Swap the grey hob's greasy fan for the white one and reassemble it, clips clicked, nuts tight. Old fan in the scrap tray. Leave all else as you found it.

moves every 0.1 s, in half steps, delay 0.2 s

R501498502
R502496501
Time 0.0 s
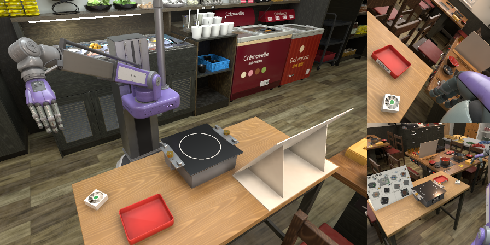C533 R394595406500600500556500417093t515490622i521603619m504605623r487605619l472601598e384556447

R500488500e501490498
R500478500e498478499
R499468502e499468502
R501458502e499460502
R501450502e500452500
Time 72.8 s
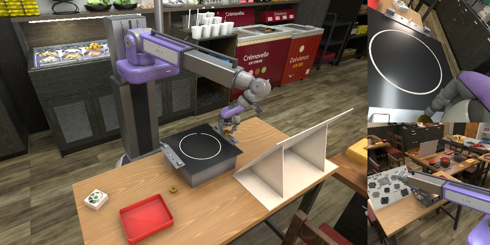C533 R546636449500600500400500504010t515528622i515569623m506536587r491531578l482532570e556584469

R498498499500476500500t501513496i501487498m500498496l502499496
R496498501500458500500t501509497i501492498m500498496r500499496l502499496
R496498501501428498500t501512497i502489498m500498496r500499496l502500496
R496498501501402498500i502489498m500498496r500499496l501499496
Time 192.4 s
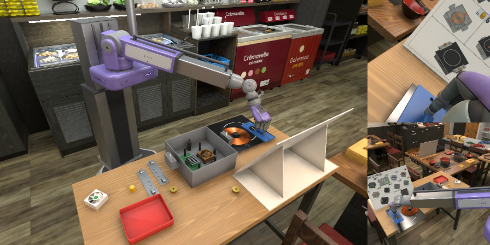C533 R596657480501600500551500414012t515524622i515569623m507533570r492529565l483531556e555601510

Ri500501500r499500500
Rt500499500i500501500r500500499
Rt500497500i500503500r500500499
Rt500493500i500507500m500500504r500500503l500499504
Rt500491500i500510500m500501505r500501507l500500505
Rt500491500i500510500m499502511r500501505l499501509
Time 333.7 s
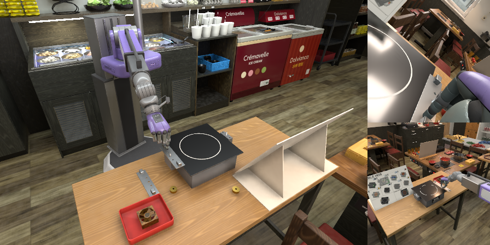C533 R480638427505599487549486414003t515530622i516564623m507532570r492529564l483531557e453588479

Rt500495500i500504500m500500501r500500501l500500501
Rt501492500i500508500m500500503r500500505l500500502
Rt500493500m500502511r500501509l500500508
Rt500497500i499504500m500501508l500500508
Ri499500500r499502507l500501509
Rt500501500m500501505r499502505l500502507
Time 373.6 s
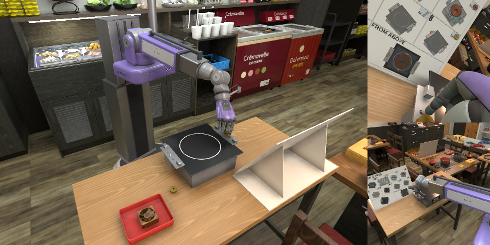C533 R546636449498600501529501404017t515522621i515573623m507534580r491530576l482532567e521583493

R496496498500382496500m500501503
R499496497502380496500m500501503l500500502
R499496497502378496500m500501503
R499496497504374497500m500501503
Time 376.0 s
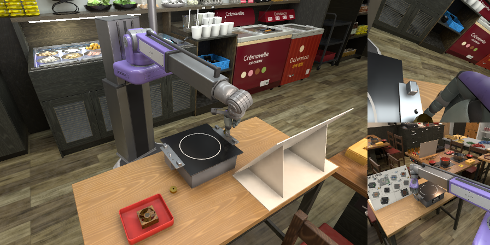C533 R546636449500600500510500600008t515528622i515567623m506536587r491531578l482532570e533584442

R499498502501540498500t501505498i501494499m500499499r500500498
R497498501500570500500t501510496i501488498m500498496r500499496l501499497
R497498501500596500500t502513495i502486497l502499496
R497498501498612499500m500498496r500499496
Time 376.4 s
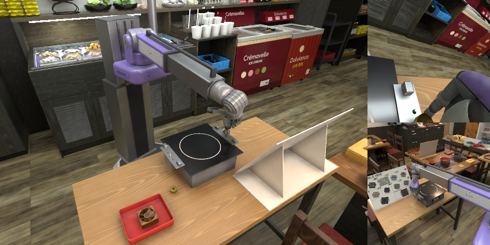C533 R546636449500600500528500596007t515530622i515567623m506536587r491531578l482532570e529584442

R497498501498616499500i502486497m500498496r500499496l502500496
R497496501498618499500t502513496m500498496r500499496l501499496
R497496501499618497500m500499496r500499496l501499496
R497496501498616499500m500499496r500499496l501499496
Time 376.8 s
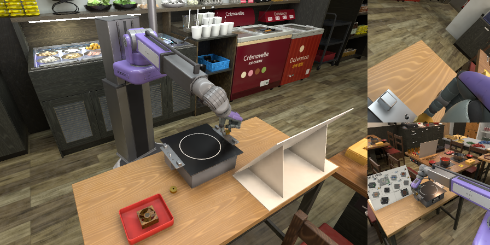C533 R546636449499600501590501544004t515530622i516566623m507533581r492529573l484531563e511583455

R499498502496616498500m500499496r500499496
R499498502496616500500m500499496r500499496l500500498
R499496502496616500500i502488498m500499496r500499496
R499496502497616501500
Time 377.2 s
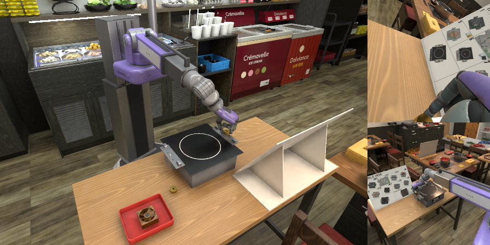C533 R546636449499600501598501478004t515530622i515565623m507532576r492528569l484530559e505583469

R499498502496616500500t502514496m500500497r500500497l500501499
R499498502496616500500
R501496503497616501500
R500496500497616501500m500501498r500501498l501500500
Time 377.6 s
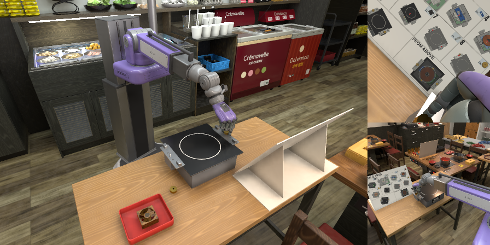C533 R546636449500600501555501416004t514530622i516565623m507532573r492528566l483530558e510583487

R500498500496618503500
R500498500498618504500
R501496498498618504500t504515495r500501497
R501496498499616502500
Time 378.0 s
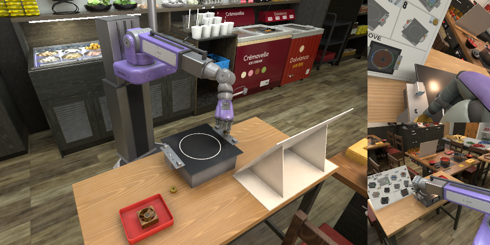C533 R546636449501600501480501402004t514529622i516565623m507533570r492528565l483531557e526583494

R501496498499616502500
R501496498501616503500
R501496498503614504500t505514495
R501496498503600504500
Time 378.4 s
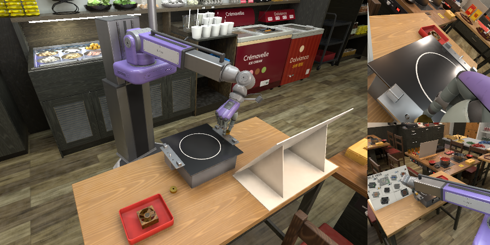C533 R546636449501600499412501452004t514529622i516565623m507533570r493529564l483531556e549583482

R501496498501580503500
R498496499502546501500
R498496499502520501500
Rt506514496
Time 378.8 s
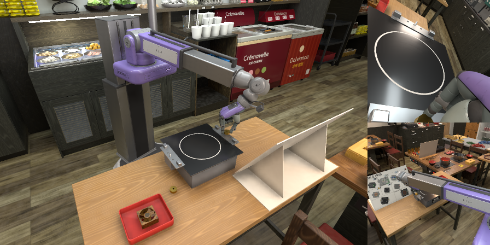C533 R546636449500600499400500502004t514530622i516566623m507533570r493529564l483531556e555584471

hold
hold
R498498499500500500500
hold
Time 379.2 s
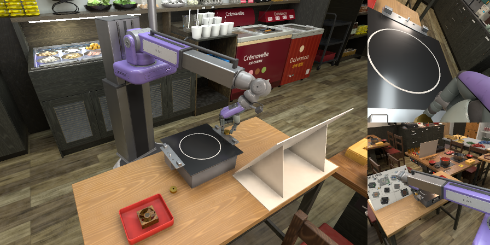C533 R546636450500600500400500506004t515530622i516565623m507533570r493529564l483531556e556584468

hold
hold
R498498499500494500500t503509498i500493499r500500499
R499498497500484500500t500501500i500499500r500500499l500500501
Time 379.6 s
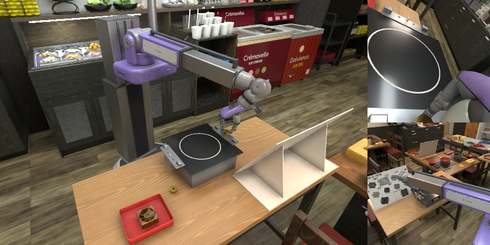C533 R546636450500600500400500507004t516530622i516565623m507533570r493529564l483531556e556584468

R499498497500462500500t500499500i500501500r499500500l499500500
R499498497500438500500r499500500l501500500
R497498501500410500500t500499500i501500500r500500499l501500500
R497498501500390500500t500499500i500501500r501500500l501500500
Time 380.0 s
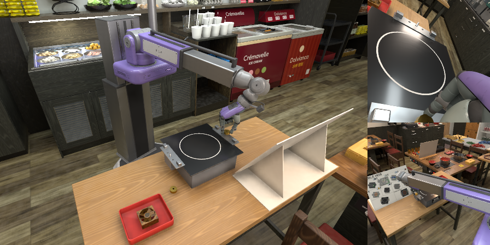C533 R546636449500600500400500490007t515528622i516567623m507533570r492529564l483531556e555584471

R496496503500378500500t500496500i500504500
R496496503498374499500t499493499i499506500m500502505r499501506l500501504
R496496503498374499500m500501510r499501507l500500505
R497498501498376499500t500497500m500500510r499500504l499501509
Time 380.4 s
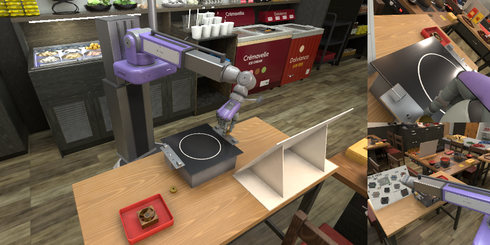C533 R546637449499600501432500427011t516525622i516570623m507533570r493529565l483531556e546584486

R497498501499374497500m500502509r499500503l499500505
R497498501499376497500r499501503l500500506
R496496500499378497500t500501500m499502504r500501503l500500505
R496496500499384497500m499501503r500501503
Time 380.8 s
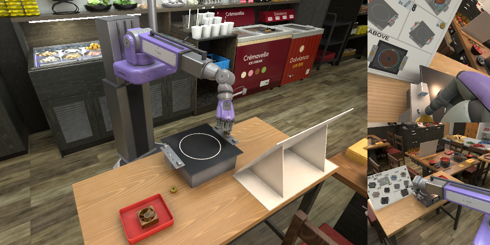C533 R547637449499600501509501400018t515521622i515574623m507534582r492530572l482531564e526583494

R496496498500384496500r500501503
R496496498502384496500m500501502r500501503l501501502
R499496497502380496500
R498498499502376496500l500501502
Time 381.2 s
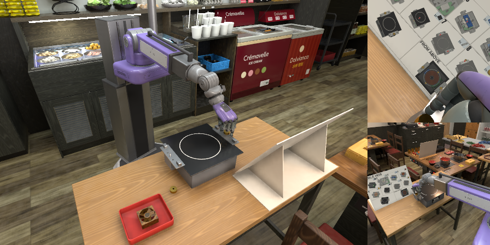C533 R546637449498600500576501436018t515522622i515574623m506536586r492531576l482531568e509583486

R500498500502374496500
R498496499504374497500l500501501
R499496497503374499500
R498496499503374499500
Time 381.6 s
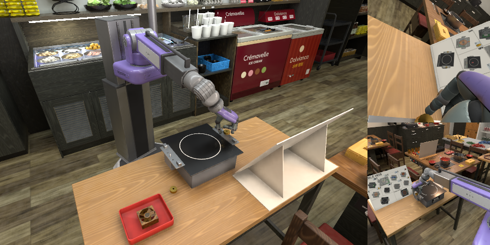C533 R546637449499600499598501522019t515522622i515574623m506537587r492532578l482532570e507583462

R500496500504374500500
R500496500504374502500
R500498500504388502500
R499498502504406502500
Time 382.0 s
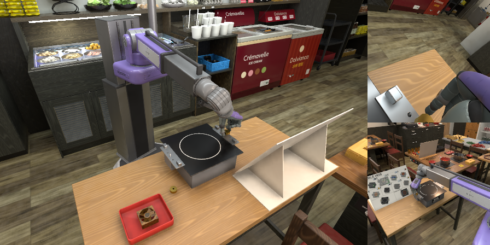C533 R546636449500600499558501581019t515522622i515574623m506537587r492532578l482532570e517583448

R499496502504438502500
hold
hold
R497498501499498502500
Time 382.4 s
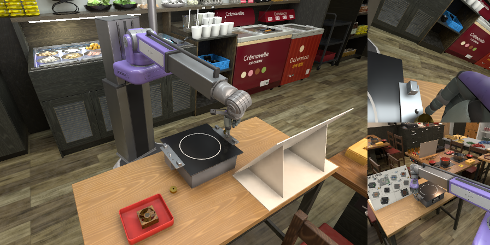C533 R546636449500600500508500600019t515522622i515574623m506537587r492532578l482532570e532584442

hold
R497498501500500500500
Rt500502500i500492499
Rt500505500i501489499
